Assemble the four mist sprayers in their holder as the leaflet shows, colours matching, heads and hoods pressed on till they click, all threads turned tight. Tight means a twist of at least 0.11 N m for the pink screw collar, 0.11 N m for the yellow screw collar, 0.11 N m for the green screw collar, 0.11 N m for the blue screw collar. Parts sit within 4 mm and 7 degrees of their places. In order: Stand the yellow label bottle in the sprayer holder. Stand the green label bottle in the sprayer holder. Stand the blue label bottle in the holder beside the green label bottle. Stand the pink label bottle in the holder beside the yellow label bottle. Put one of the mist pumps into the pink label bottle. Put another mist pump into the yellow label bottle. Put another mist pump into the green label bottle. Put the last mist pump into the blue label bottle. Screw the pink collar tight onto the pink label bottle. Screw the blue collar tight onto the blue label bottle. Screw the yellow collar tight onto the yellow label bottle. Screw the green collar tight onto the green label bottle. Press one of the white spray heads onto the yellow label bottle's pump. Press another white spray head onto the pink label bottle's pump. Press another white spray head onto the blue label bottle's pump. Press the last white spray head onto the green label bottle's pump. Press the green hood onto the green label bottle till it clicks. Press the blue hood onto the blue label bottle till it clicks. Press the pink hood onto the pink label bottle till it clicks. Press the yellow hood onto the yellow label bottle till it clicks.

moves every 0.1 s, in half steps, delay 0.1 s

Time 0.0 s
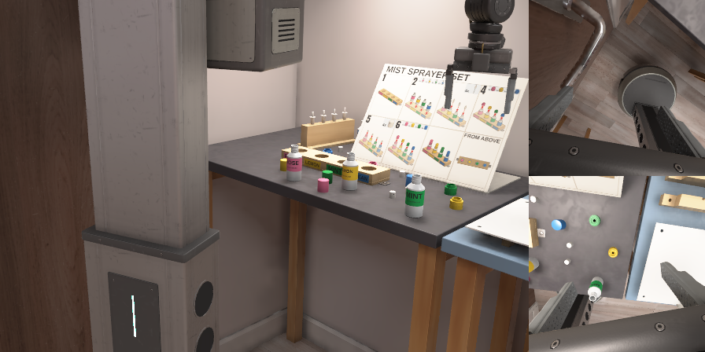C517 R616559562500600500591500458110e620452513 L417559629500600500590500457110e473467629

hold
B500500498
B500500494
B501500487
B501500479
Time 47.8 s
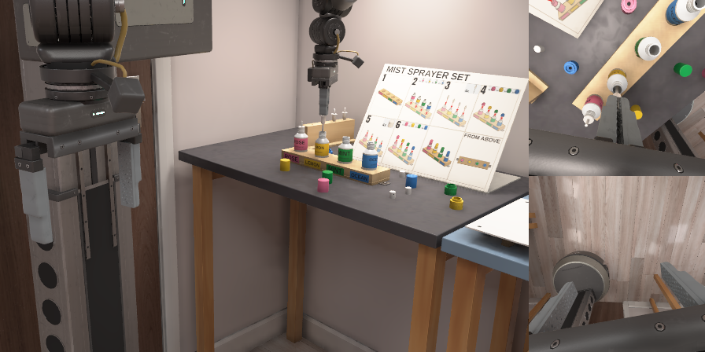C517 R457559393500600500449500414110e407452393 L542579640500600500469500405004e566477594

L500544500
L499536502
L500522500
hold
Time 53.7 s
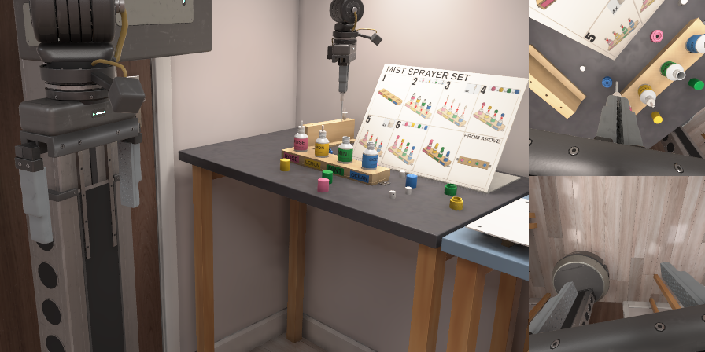C517 R457559393500600500449500414110e407452393 L556564654501600501469501405004e565467600

L496506371
L497512401499500502500
L499516433
L500512469
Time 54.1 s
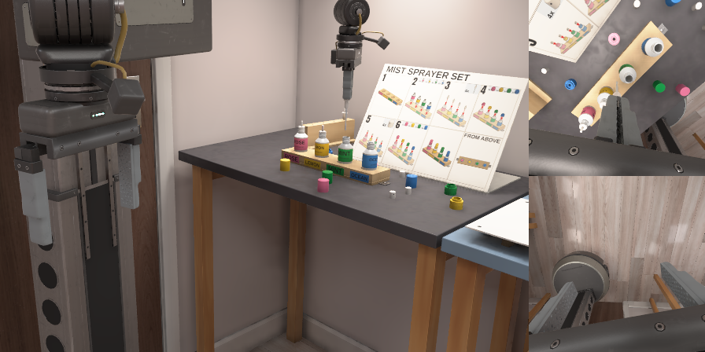C517 R457559393500600500449500414110e407452393 L556565629500600501469501405004e563467576

L501506490
hold
hold
hold
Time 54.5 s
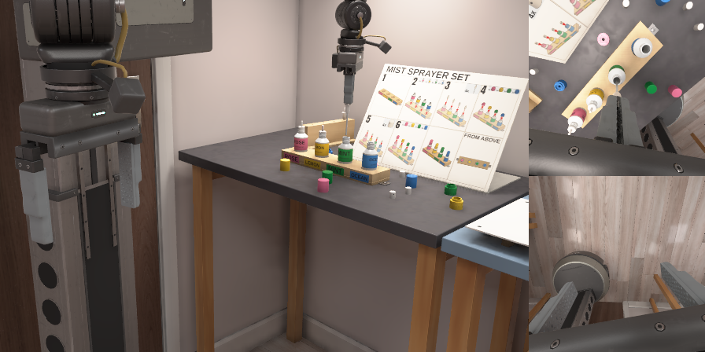C517 R457559393500600500449500414110e407452393 L556566625500600500469500405004e562468572

L500518500
L503538500
L503564503
L503576503
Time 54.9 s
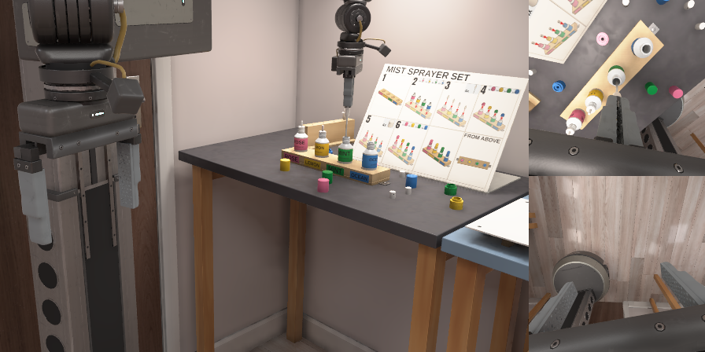C517 R456559393500600500449500414110e407452393 L556569625500600500469500405004e563471573

L499574502
L500560500
L500546500
L498538499
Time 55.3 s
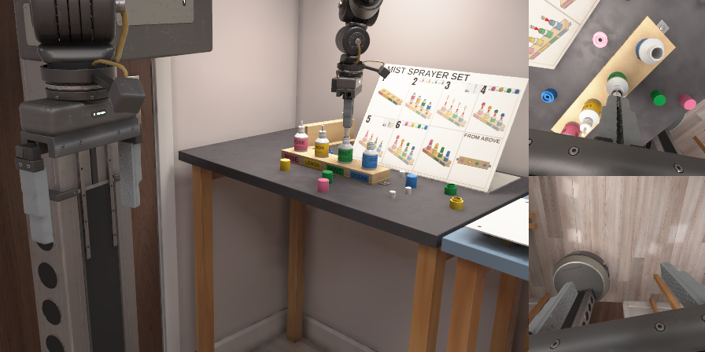C517 R457559393500600500449500414110e407452393 L556583625500600500469500405004e564482574

L498524499
hold
hold
L502500501
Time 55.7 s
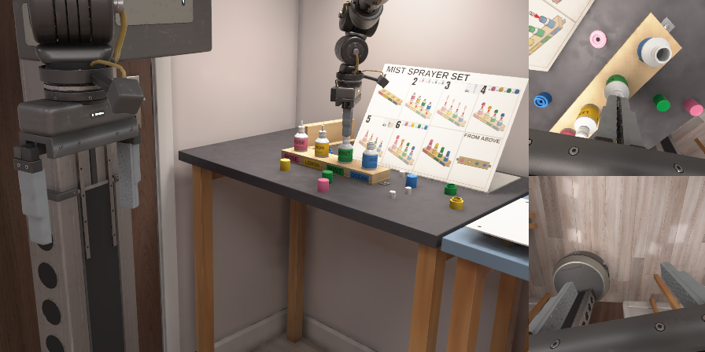C517 R456559393500600500449500414110e407452393 L556588625500600500469500405004e564487574

hold
hold
hold
L500500500
hold
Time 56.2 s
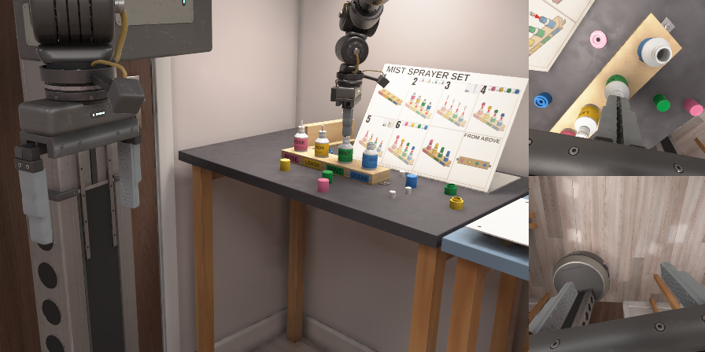C517 R457559393500600500449500414110e407452393 L556588625500600500469500405004e564486574

hold
hold
L500500500500500500516
hold
hold
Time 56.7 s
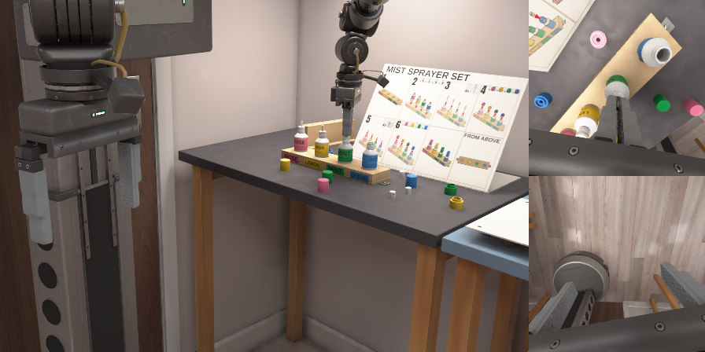C517 R457559393500600500449500414110e407452393 L556588625500600500469500405012e564487574

hold
hold
L500486500
L500464500
L500452506
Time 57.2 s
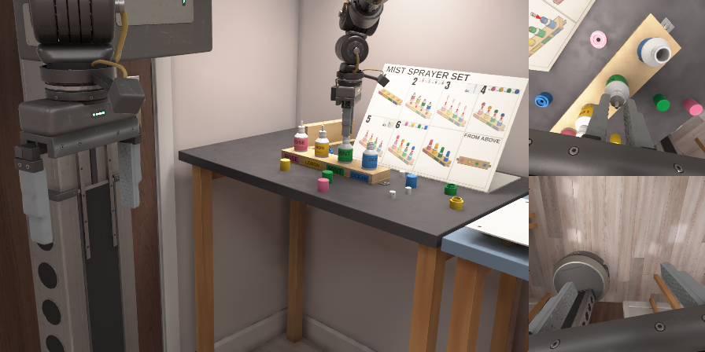C517 R457559393500600500449500414110e407452393 L556586625500600500469500405020e564486574

L498454514499502502495
L504464545500508503500
L508476580502514504500
L514488617502520504500
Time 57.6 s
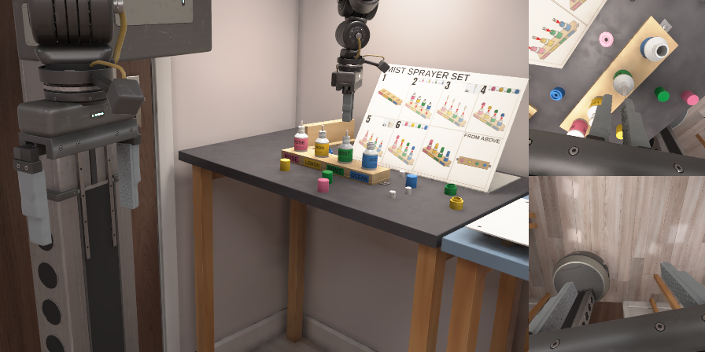C517 R456559393500600500449500414110e407452393 L556578630499600501466500406015e564479576

L515496641502528507500
L516500652504532508500
L514502651505536507500
L514502651506536508500
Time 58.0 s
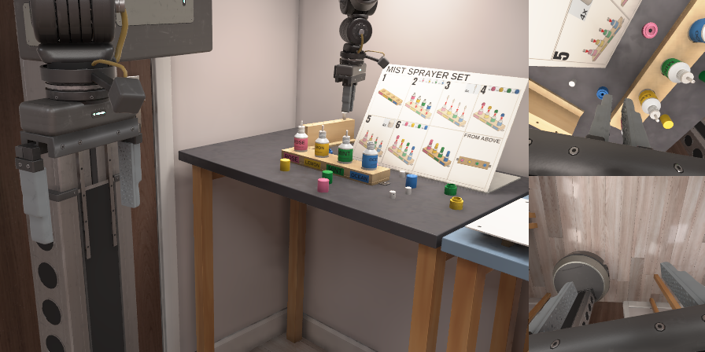C517 R457559393500600500449500414110e407452393 L560577657495600502449499414015e566481597

L514502651508538506500
L517504650508536506500
L517506653508536506500
L517510650507532504500
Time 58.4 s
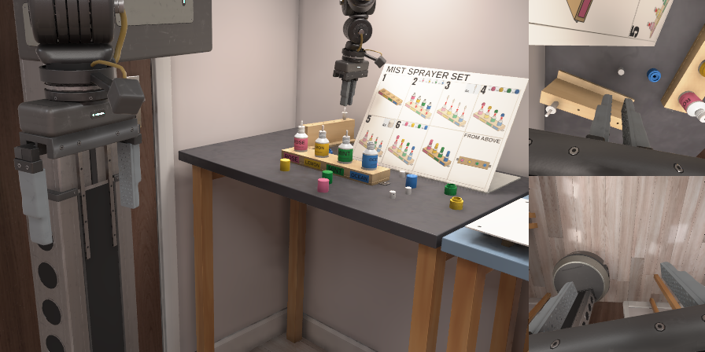C517 R457559393500600500449500414110e407452393 L563578685491599508430499429015e563486620

L517514645506528502500
L514518619504522501500
L512520586504514501500
L508516546504506498500
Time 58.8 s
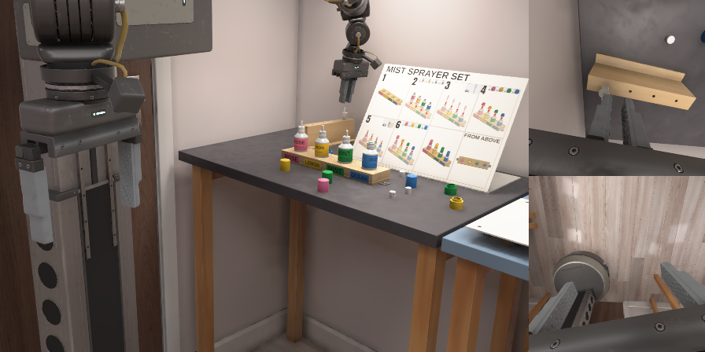C517 R457559393500600500449500414110e407452393 L565580711489599513418499442015e551490646

L506508518
hold
hold
hold
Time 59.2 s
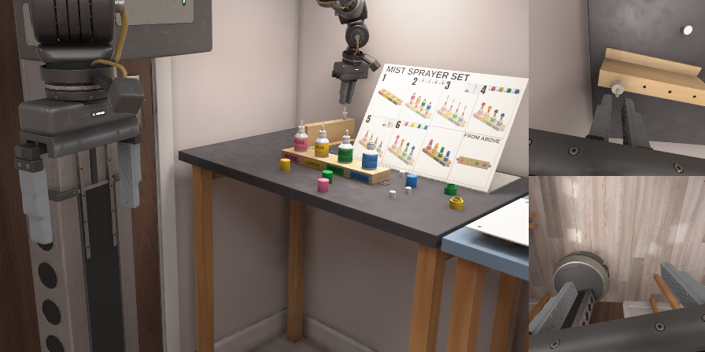C517 R457559393500600500449500414110e407452393 L566582715490598514418500443015e546493653

L500512500
L502526501
L503532500
L500528500500502500485
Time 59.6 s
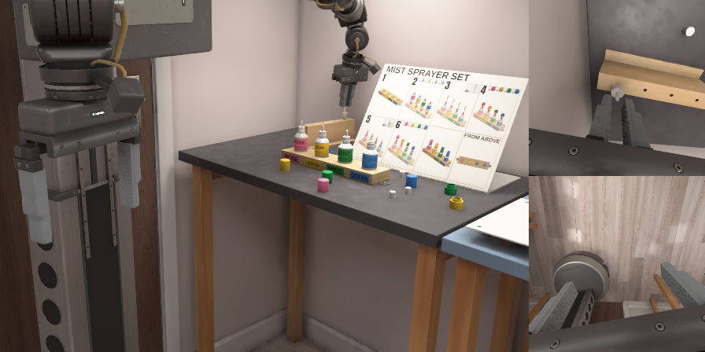C517 R457559393500600500449500414110e407452393 L566585715490598514418500443015e545494653

L501518498
hold
hold
L500498500
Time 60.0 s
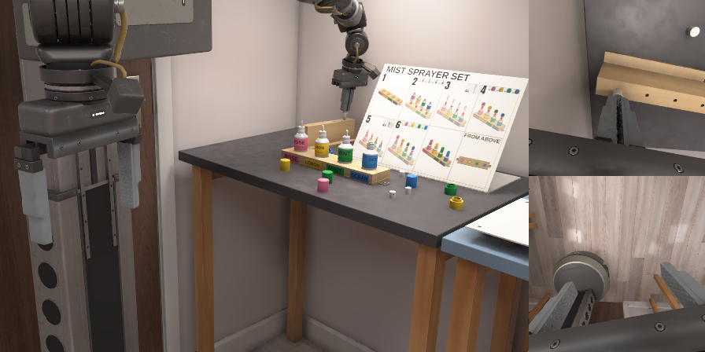C517 R456559393500600500449500414110e407452393 L566588715490598514417500444004e544496654

L500480500
L500456500
L498428499
L498412499
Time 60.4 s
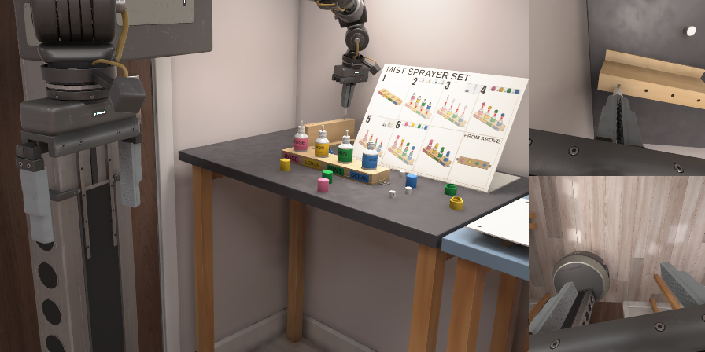C517 R457559393500600500449500414110e407452393 L566583715490599514417500444004e545494653

L498418496
L498436490e517470483
L501458464e534478450
L502470436e550470419
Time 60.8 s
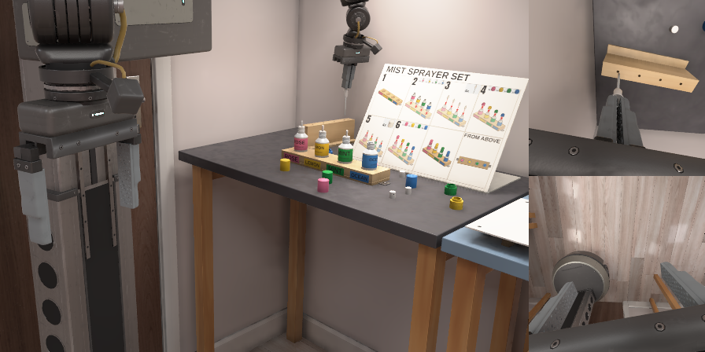C517 R456559393500600500449500414110e407452393 L566568713491599515417501444004e549485650

L505476397
L503476375
L504480359e552470358
L503484356e540466356
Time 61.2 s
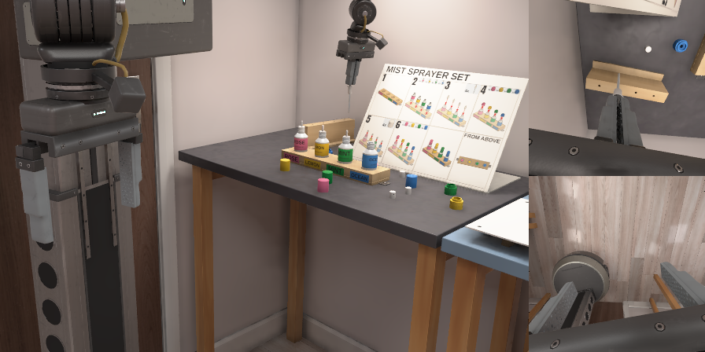C517 R457559393500600500449500414110e407452393 L567564694491598515417501444004e559480630

L502488358e528476361
L502488361
L504490359
L504490359
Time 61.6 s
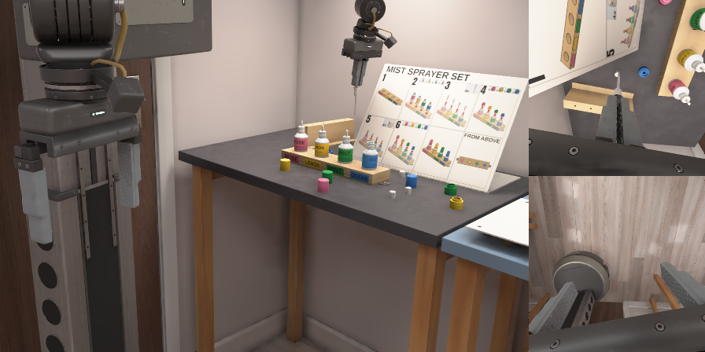C517 R457559393500600500449500414110e407452393 L568561667491599515417501444004e566475603

L503492356
L502494358
L502498358
L502502361
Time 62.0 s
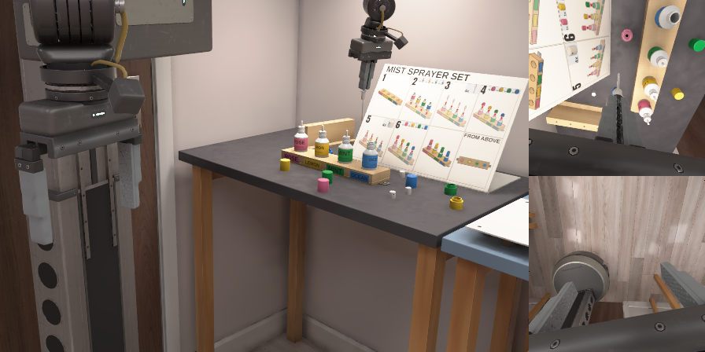C517 R457559393500600500449500414110e407452393 L568559640491598515417501444004e564473576

L503510369
L504518378
L502528410
L500532445
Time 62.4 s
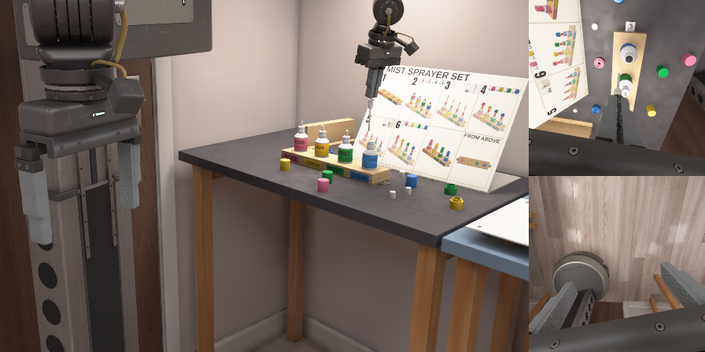C517 R457559393500600500449500414110e407452393 L569562616491598515417501444004e556473554

L500524479
hold
L502502501
hold
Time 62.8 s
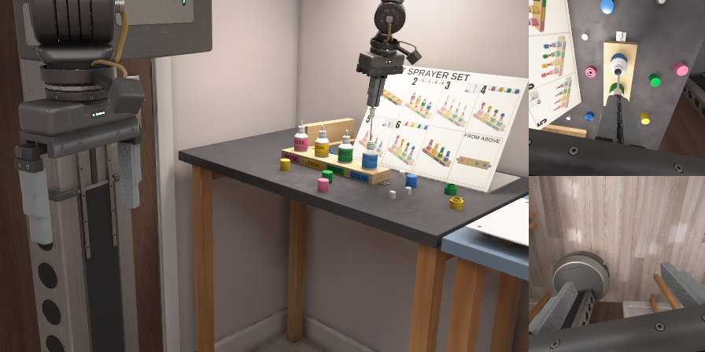C517 R457559393500600500449500414110e407452393 L569566611491599514417500444004e554475548

hold
hold
L503516500
L504536501
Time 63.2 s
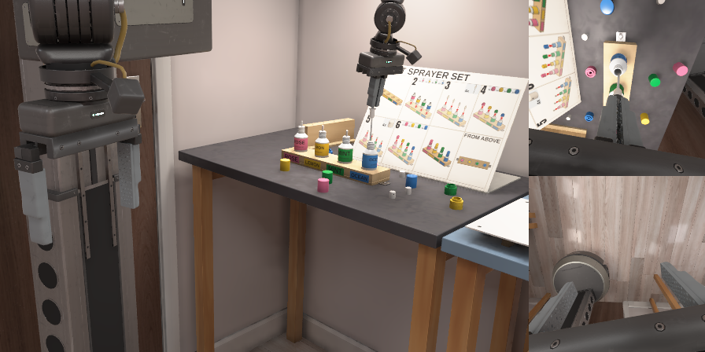C517 R457559393500600500449500414110e407452393 L569565611491599514417500444004e554475548

L503564503
L502576501
L500574500500498500500
L500560500
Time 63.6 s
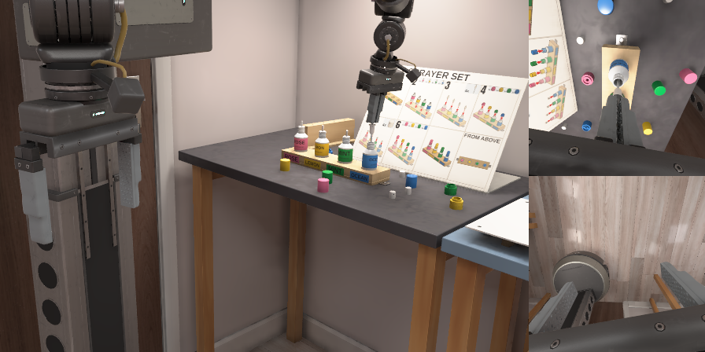C517 R457559393500600500449500414110e407452393 L570578611490598514417500444004e555483549

L500546500
L497540500
L500524500
hold
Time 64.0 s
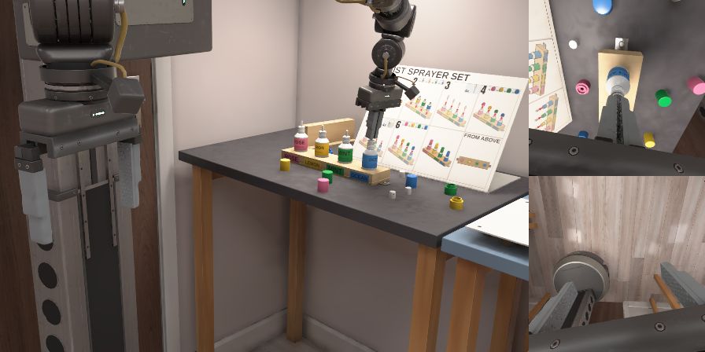C517 R457559393500600500449500414110e407452393 L569587611490598514418500443004e555491551

hold
L500502500
hold
L500502500500500500511
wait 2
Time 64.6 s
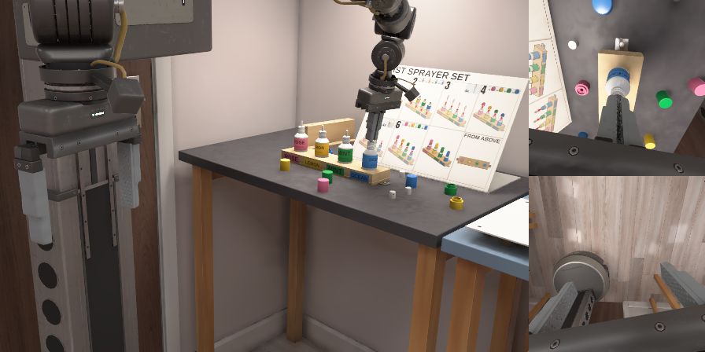C517 R456559393500600500449500414110e407452393 L569587611490598514418500443006e555492551

hold
L500488500
L500466500
L500452503500504500500
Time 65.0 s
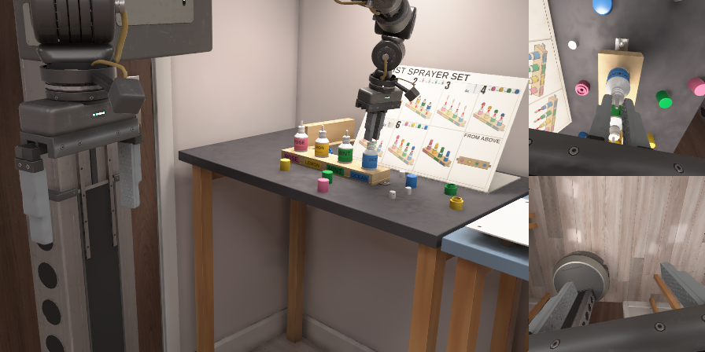C517 R457559393500600500449500414110e407452393 L570586611490598514418500443015e555492550

L502454507498508499500
L506480524496522499500
L514514546493544496500
L520548566490572497529
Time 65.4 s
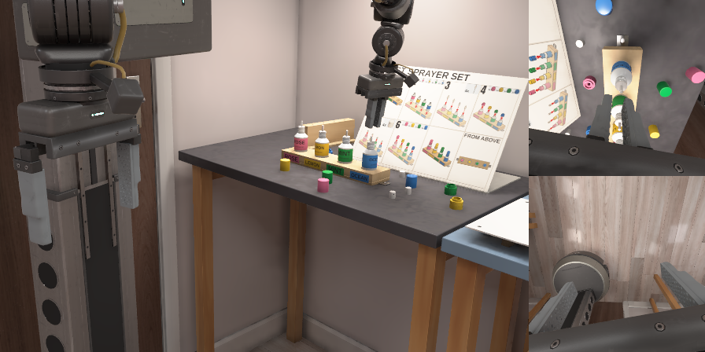C517 R456559393500600500449500414110e407452393 L570579613492599514413500451015e556486551

L522570576485594496500
L522582573483606499500
L515588563482604500500
L511584546484584500500
